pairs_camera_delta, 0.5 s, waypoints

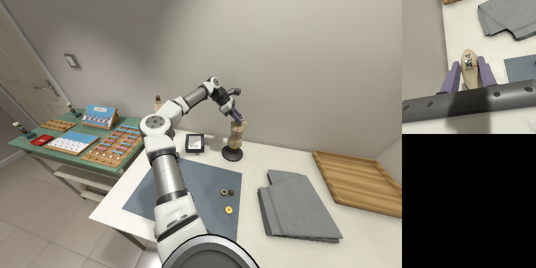R 201 -77 697, 68 66 32, -26 62 -74, 33. Base. Head 9 40. Camera 656, 0 -76 -65

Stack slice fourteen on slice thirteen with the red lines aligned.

position x=-1 y=-1 z=-1 rotation rx=+0.2 ry=+0.2 rz=+0.3 grip=+11 | base forward=+0 left=+0 turn_left=+0.0
